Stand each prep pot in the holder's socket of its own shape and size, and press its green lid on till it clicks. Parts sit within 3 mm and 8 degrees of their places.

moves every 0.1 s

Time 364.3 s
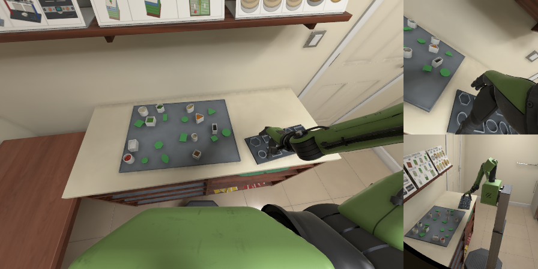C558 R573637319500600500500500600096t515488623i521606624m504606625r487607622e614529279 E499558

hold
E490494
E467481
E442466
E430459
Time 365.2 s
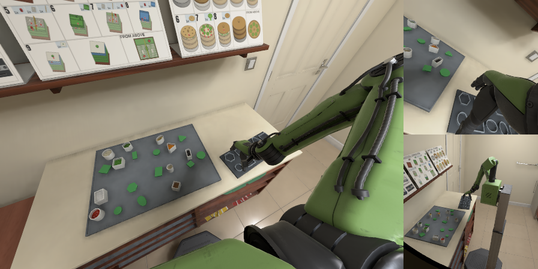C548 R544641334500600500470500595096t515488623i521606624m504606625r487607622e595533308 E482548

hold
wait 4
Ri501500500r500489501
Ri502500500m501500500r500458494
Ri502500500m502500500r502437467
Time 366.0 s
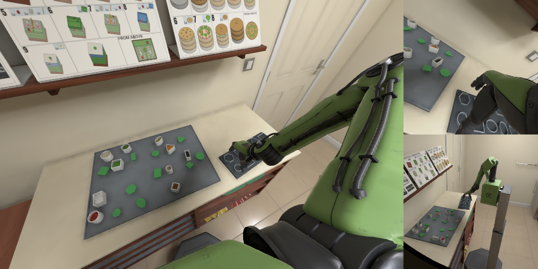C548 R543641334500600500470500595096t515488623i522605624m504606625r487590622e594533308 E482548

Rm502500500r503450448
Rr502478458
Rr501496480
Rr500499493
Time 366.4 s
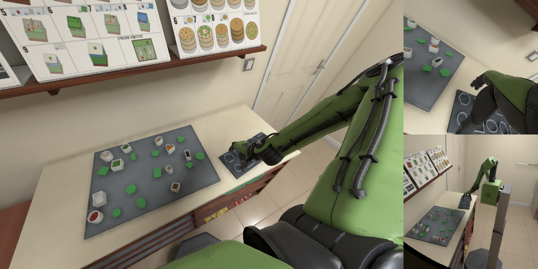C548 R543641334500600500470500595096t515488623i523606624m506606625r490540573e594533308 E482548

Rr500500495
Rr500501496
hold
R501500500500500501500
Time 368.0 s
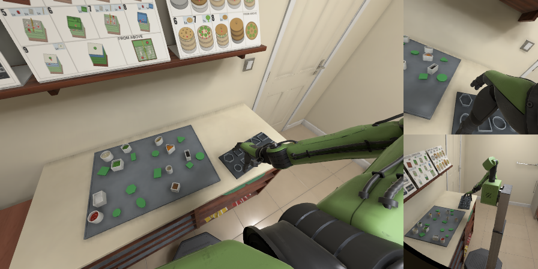C548 R547644336479598502478494597096t515488623i523606624m506606625r490540566e614550288 E482548

R508501512506505508500
R513499520509507507500
R520496531512509504500
R529492543515513501500
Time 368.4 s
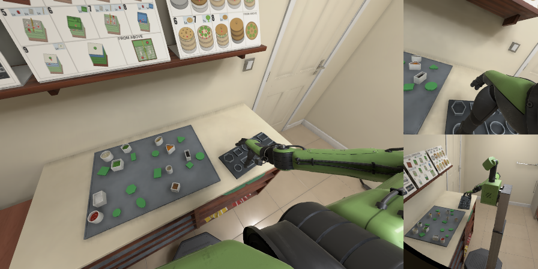C548 R553643344471595515488481597096t515488623i523606624m506606625r490540566e619564275 E482548

R538487553517517498500
R544484557516519496500
R547483555515521495500
R547484550512522495500
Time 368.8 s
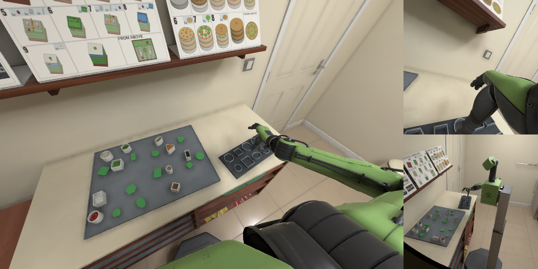C548 R568638364480590538507462592096t515488623i523606624m506606625r490540566e618581268 E482548

R545486545509522496500
R540488541507522497500
R534492537504521498500
R526496534501519500500
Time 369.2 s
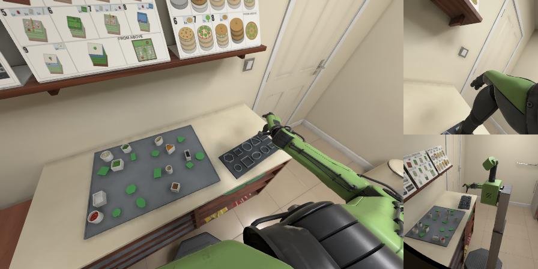C548 R588633383500585552534451580096t515488623i523606624m506606625r490540566e609598271 E482548

R519498531499517502500
R511500528497516504500
R504501525495513504500
R495502523493510505500
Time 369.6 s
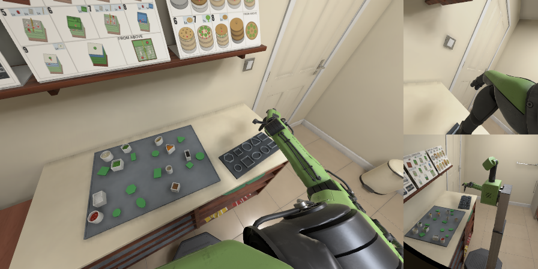C548 R593634393506587548552456573096t515488623i523606624m506606625r490540566e595610282 E482548

R487503522492508506500
R479503521492506507500
R472501520492503507500
R467499519492501506500
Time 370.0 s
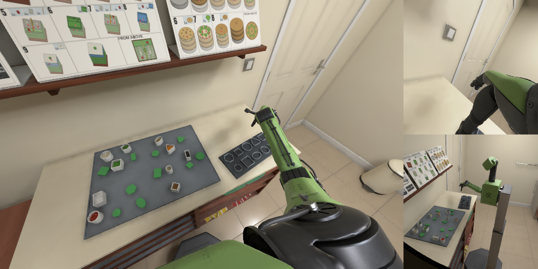C548 R585636403502593537563471572096t515488623i523606624m506606625r490540566e579613295 E482548

R464496518492499506500
R461494516492498506500
R460492514492497506500
R460491513493496505500
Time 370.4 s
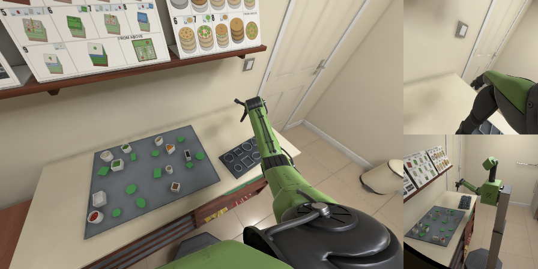C548 R569634410492596525563485576096t515488623i523606624m506606625r490540566e565610307 E482548

R462489511494495504500
R465489509495495504500
R468489508495495503500
R471489506496495503500
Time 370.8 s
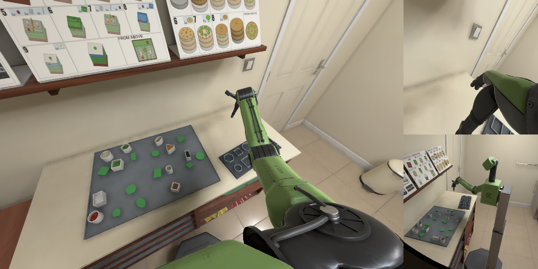C548 R556630413486597518559494581096t515488623i523606624m506606625r490540566e555605314 E482548

R475490504497496502500
R481492503497497502500
R486494502498497501500
R491496502
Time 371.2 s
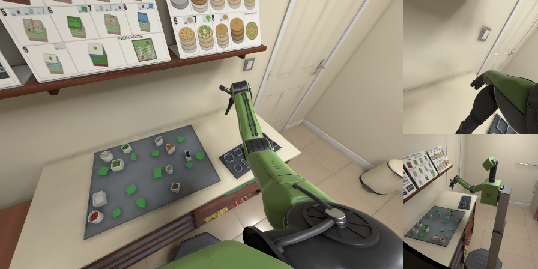C548 R546626415482598512554499584096t515488623i523606624m506606625r490540566e550601318 E482548

hold
hold
hold
hold
R499504500e500504500
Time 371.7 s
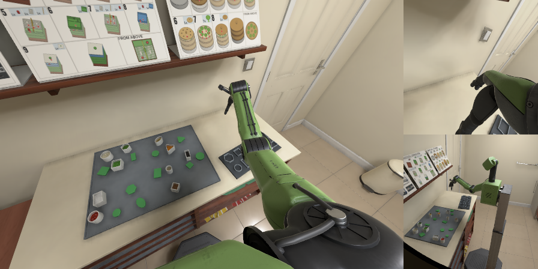C548 R545626415482598512553500585096t515488623i523606624m506606625r490540566e549601318 E482548

R499511500e500511500
R500519499e500518500
R500524500e500521499
R500525500e500521499
